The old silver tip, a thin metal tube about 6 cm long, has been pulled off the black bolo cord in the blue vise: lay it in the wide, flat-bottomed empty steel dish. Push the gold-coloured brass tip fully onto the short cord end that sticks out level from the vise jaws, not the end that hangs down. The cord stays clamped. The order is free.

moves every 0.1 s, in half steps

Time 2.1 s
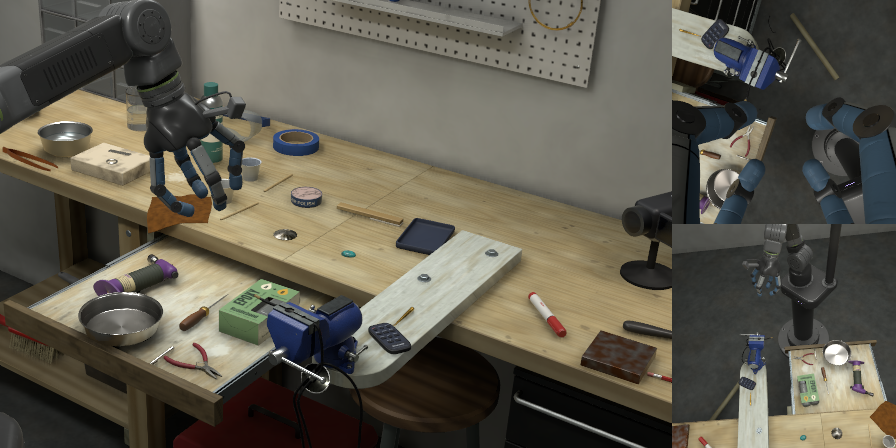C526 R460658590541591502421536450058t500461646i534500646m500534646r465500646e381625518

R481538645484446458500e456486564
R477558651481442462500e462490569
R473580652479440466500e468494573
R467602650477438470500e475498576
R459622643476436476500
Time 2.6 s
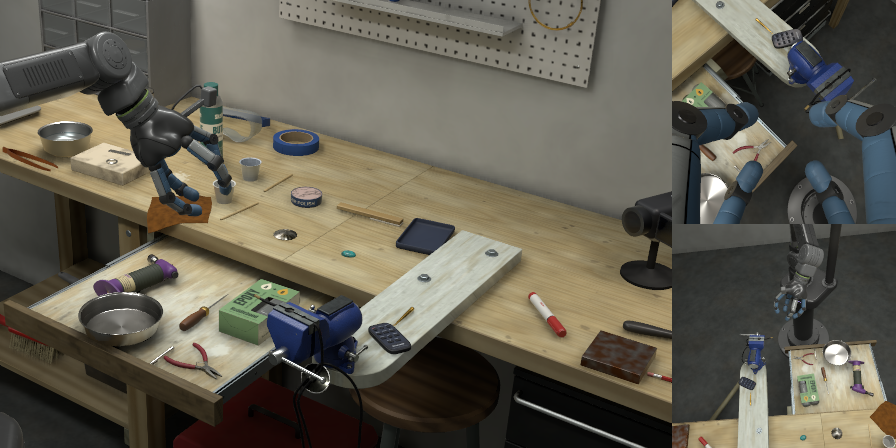C526 R455673623561579511462541417061t500461646i538500647m500538647r462500647e373623534

R454638633477436482500
R448648618479436488500
R443652601480440494500e506512567
R439652583482444498500e515512560
R436650569484446503500e521514554
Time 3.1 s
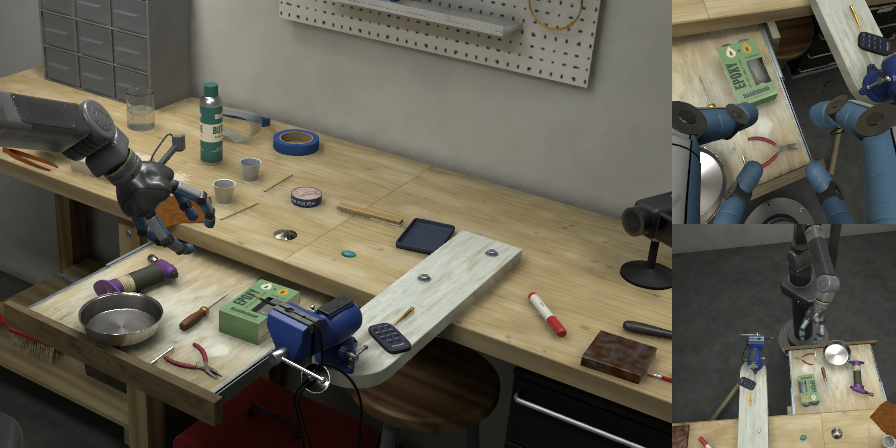C526 R444704646558577525505527404061t500462646i538500647m500538647r462500647e372625550

R433644556487450507500e520514550
R438618541491458509500e519514540
R445598527493466509500e515512531
R454576518495474508500e514510525
R465556511497482506500e511508517
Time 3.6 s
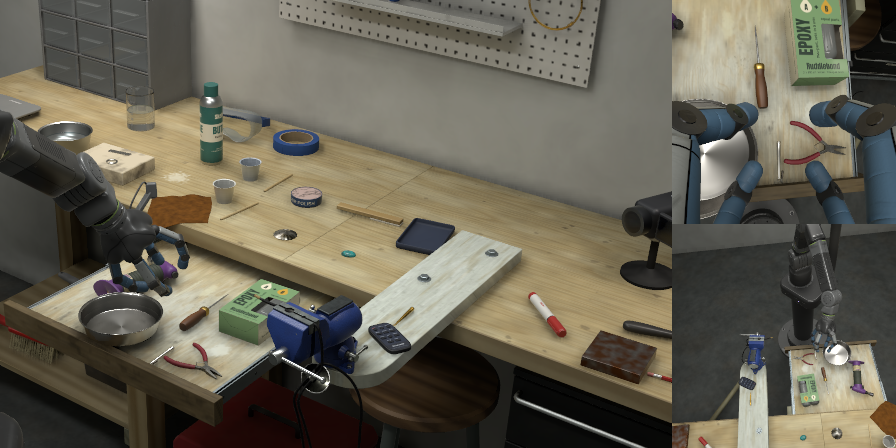C526 R431728655545582534530522407061t500462646i538500647m500538647r462500647e376628559

R479534508498488504500
R492516503
hold
hold
R500502498i499500500m500499500r501500500
R505512490504500504500t500505500i494500500m500494500r506500500
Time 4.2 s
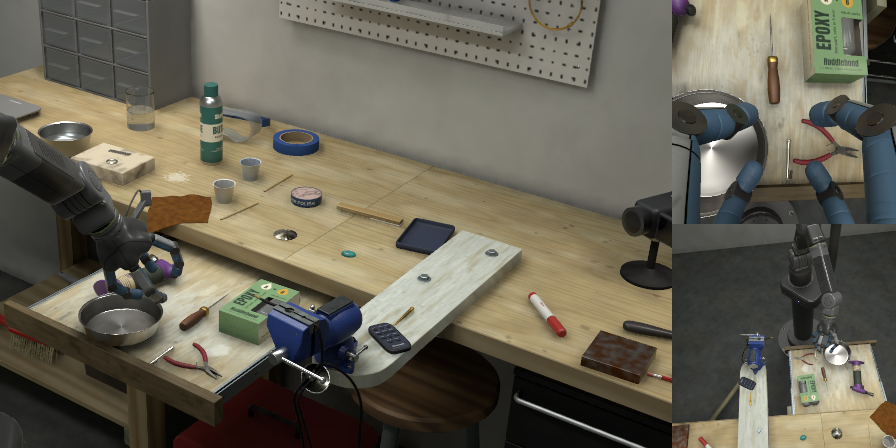C526 R429731655543583535534522408061t500462646i538500647m500538647r462500647e377629561

R512528479507500511500t500511500i488500500m500488500r512500500
R521550464512502519500t500511500i488500500m500488500r512500500
R524568454516502525500t500511500i490500500m500490500r507500500
R524578456514502523500t500507498i488500496m500488496r512500496
R517580467513502517500t500501500i498500500m500498500r502500500
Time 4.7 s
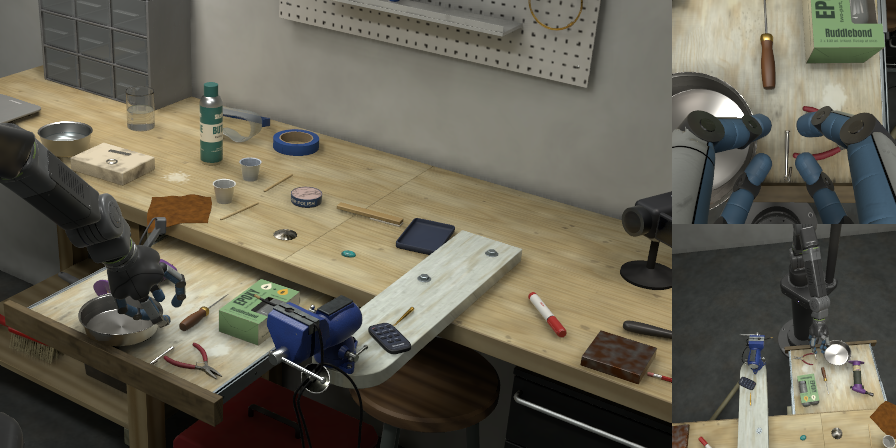C526 R433742648532585542529533410031t500476646i523500646m500523646r475500646e382629559

R503572486507500511500t500503499i495500498m500495498r505500498e536518525
R492560499t500511495i485500493m500485493r515500493e517518532
R481538508t500499500i500500501m500500501r500500501e501512530
R475520514t500505498i492500497m500492497r508500497e488506523
R472504518t500494504i510500505m500510505r491500505e483502515
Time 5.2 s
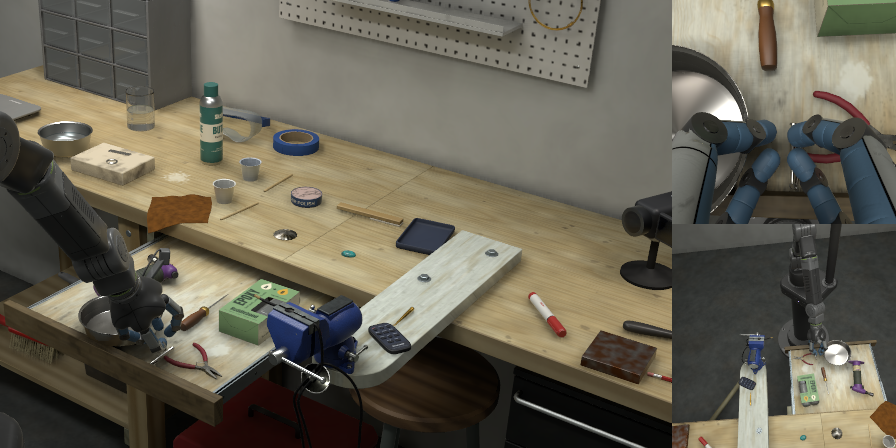C526 R431754648528585545527538411020t500480644i516500644m500516644r484500644e386632565

R477502516
R483500513i508500503m500508503
Rt500496502r495500501
R496500504t500496501
Rt500496501r499500500
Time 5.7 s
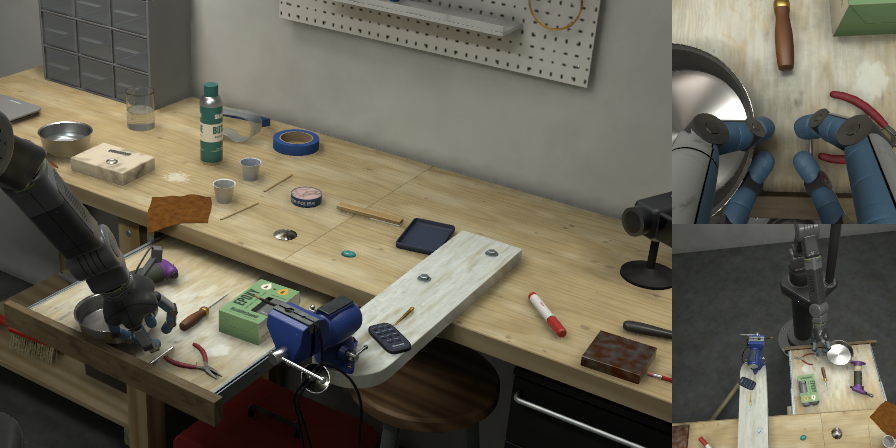C526 R428754650528585545527538411029t500478646i522500646m500522646r476500647e384632567

Rr501500500
Rt500497501
Rt500498501
R502494498t500502499i497500499m500497499r503500499
R508488495498500498500t500507498i492500497m500492497r508500497
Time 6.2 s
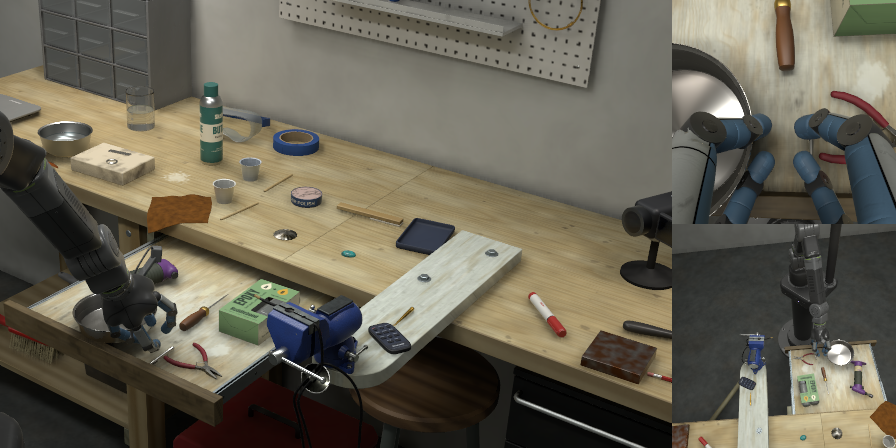C526 R428753650528585545527538411031t500475647i522500646m500522646r477500647e384632566

R513486491495502492500t500510496i488500495m500488495r512500495
R513490489489504485500
R509494491488504481500t500497502i506500503m500506503r495500503
R509496493486504479500t500494503r491500504
R508496495488504481500
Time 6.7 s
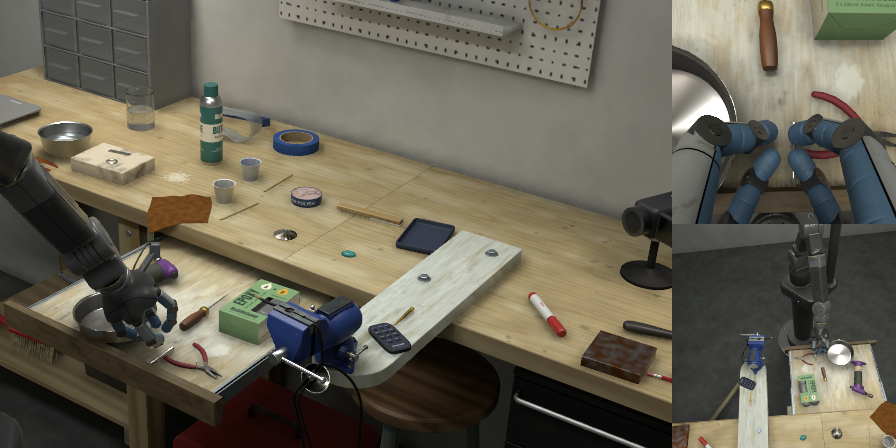C526 R430752648538584538529529409022t500480646i518500645m500518645r482500646e377632568

R506496497489504483500i504500501m500504501
hold
hold
hold
R502502500t500501500r501500500
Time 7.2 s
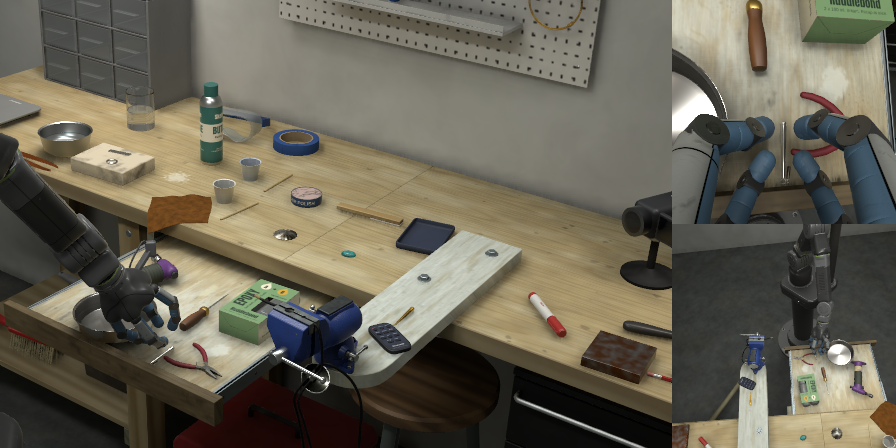C526 R431751647544583534529522407028t500478647i522500647m500522647r478500647e373633570

R510510505498500500500t500505500i495500500m500495500r505500500
R519520510496500502500
R523530514496500504500t500502499i498500499m500498499r502500499
R523536512496502504500t500505498i493500497m500493497r507500497
R515532509t500501500i499500500m500499500r501500500
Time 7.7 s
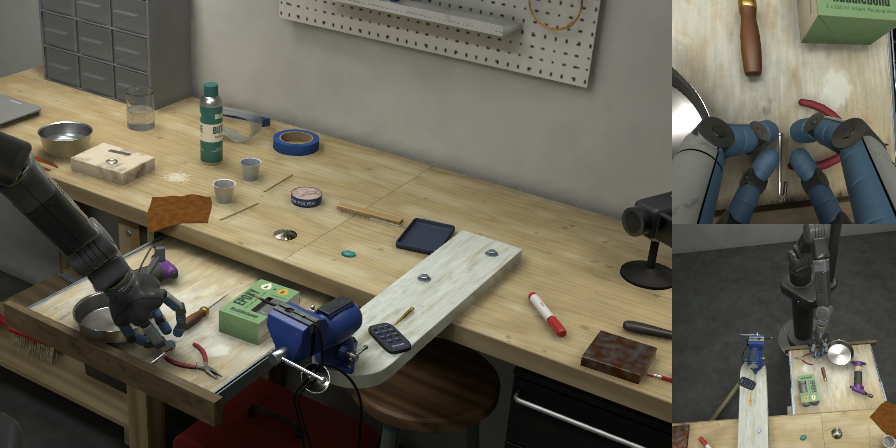C526 R435755649543584532529520406018t500483646i517500646m500517646r483500646e377635575

R508526505t500500501
R502516502
hold
Rr497500501
Rt500503500i498500501m500498501r500500502
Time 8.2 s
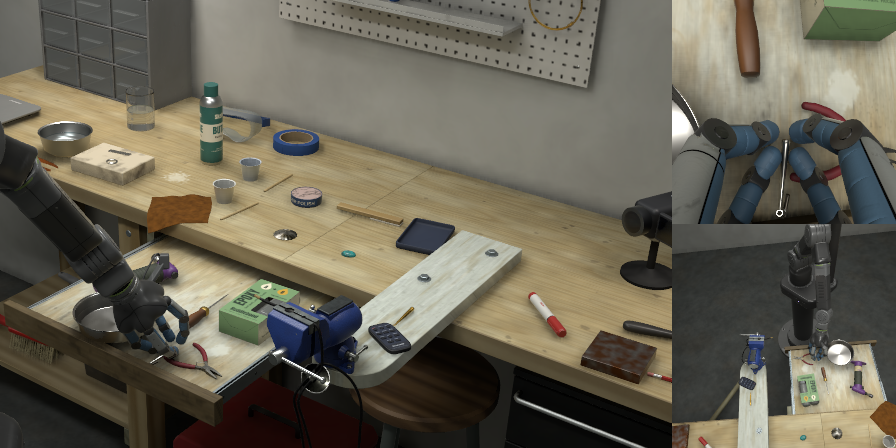C526 R436759650543585531528520406018t500483647i517500646m500517646r486500645e377637578

Rt500505500i496500501m500496501r502500502
Rt500505500i495500500m500495500
Rt500505500i494500500m500494500r503500501
Rt500505500i494500499m500498499r504500500
Rt500505500i494500500r505501500
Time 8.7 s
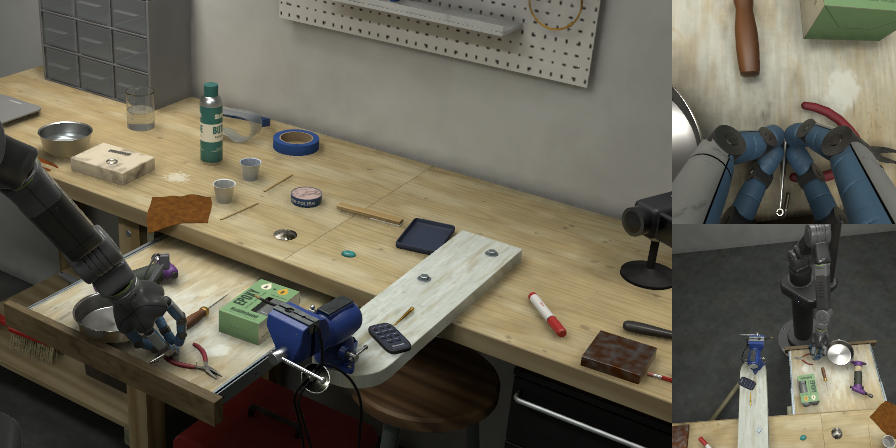C526 R436759650543585531528520406007t500490647i511500647m501513648r490499647e377637578

Rt500506500i494500500m499500499r506501500
Rt500503499i497500499m499497499r502501499
R500500500t500505497i494499496m499492497r505500497
R500494500r505500496
R500482500t500506497i493499497m499491497r508500497
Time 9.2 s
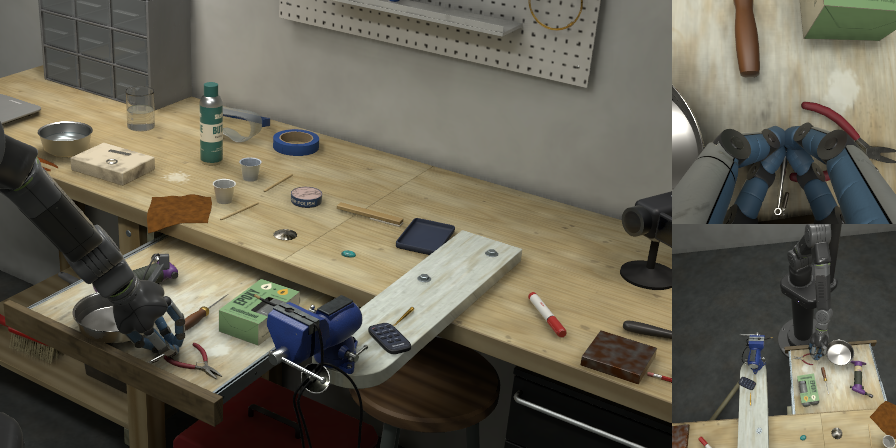C526 R436759650543585531528520406004t500492648i509501647m501512647r491500647e377637577

R500460500t500506497i493499497
R500442500
R498428504r507500496
R491422507502502502500i494500496
R472430520506506505500
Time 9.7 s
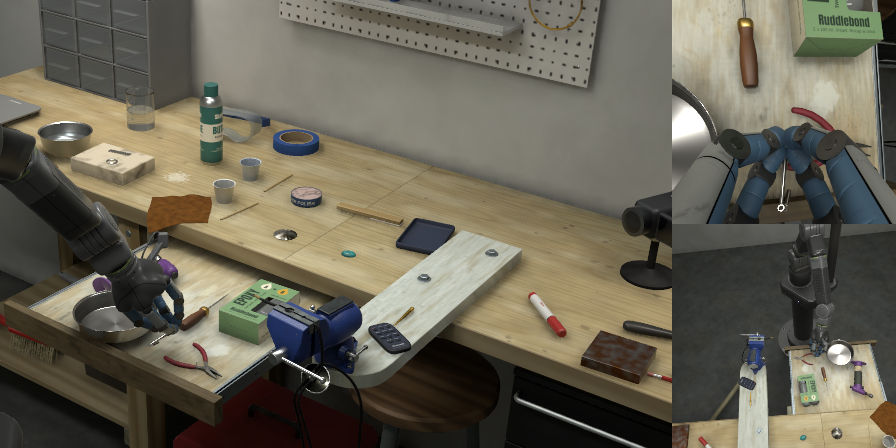C526 R435747650543585531528520406004t500492648i508500647m501511647r491500648e379632569

R451446536509510509500t500505497i494500497r506501497
R431468550511514511500
R421486557513516513500i494500497
R417496559515518513500
R417502559515518513500e469510529
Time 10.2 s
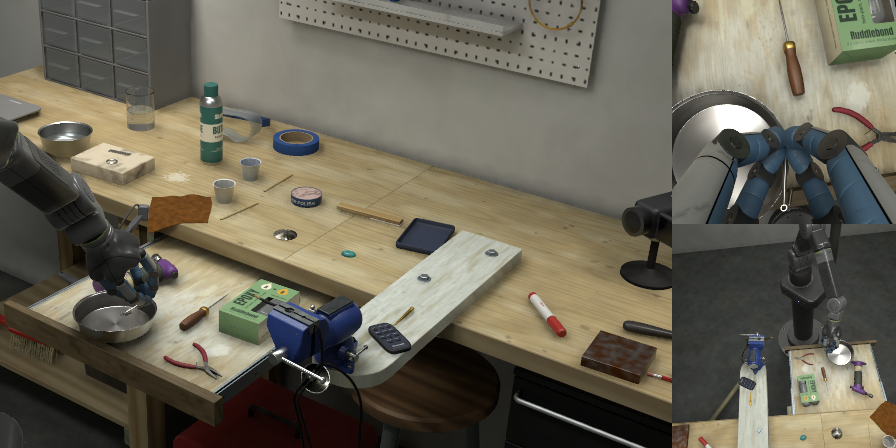C526 R421740660540585534516530406004t500492647i509501647m501511647r491500648e376632568

R429516550513516511500e471514534
R447532538509512509500
R470540521508508505500i494501497
R485538511
R496526504i495501497
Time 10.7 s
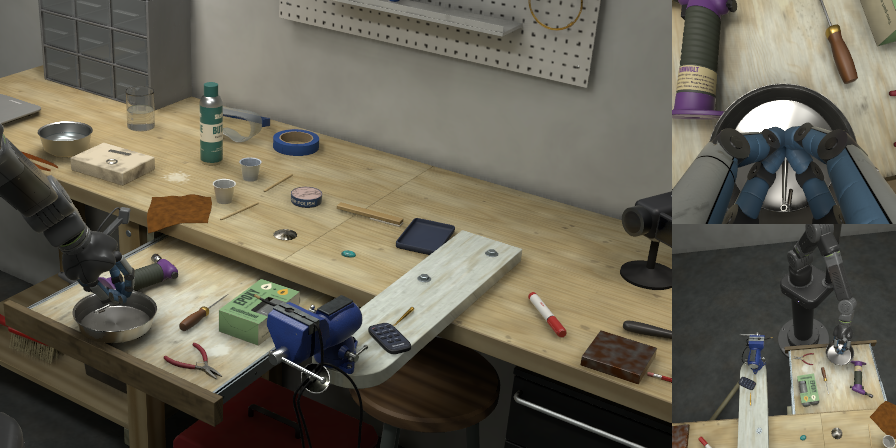C526 R410745668538585537506538408004t500492647i509501647m501511648r491500648e372635575

Rt500504497
hold
Rm498493496
Rr505501497
hold
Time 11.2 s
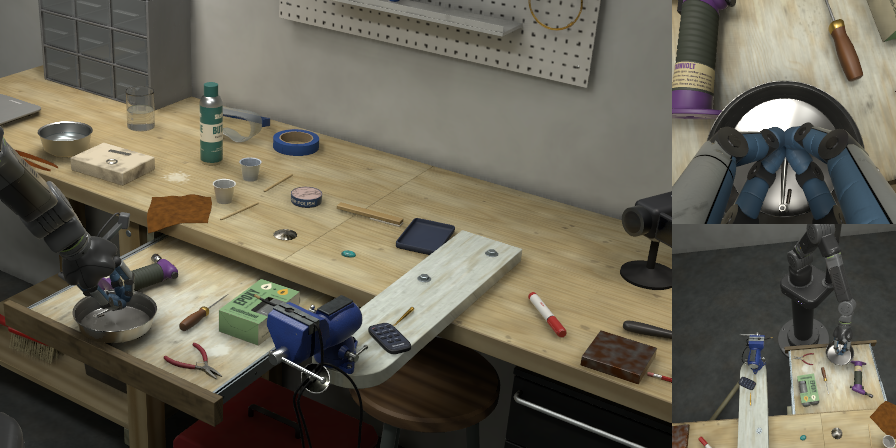C526 R410747668538585537506538408004t500491647i509501647m501511647r491500647e371635576

Rm498493497
R500508498
R500522498t500504498
R500536498
R500542498
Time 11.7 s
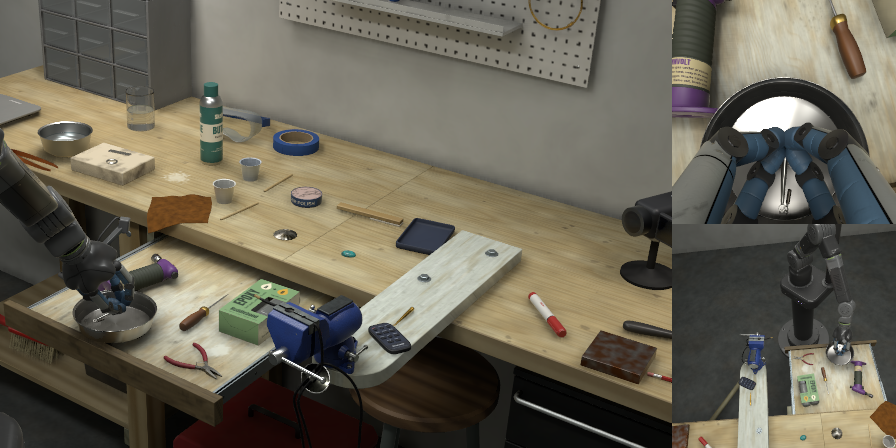C526 R410750668538585537506538408004t500491647i508501647m501511647r491500647e371636577

R500538500
R500528500
R502518500t500502498i497501498m499495497r504502497
Rt500496499i503501499m498500498r497502499
Rt500490500i510501500m498506499r491502500
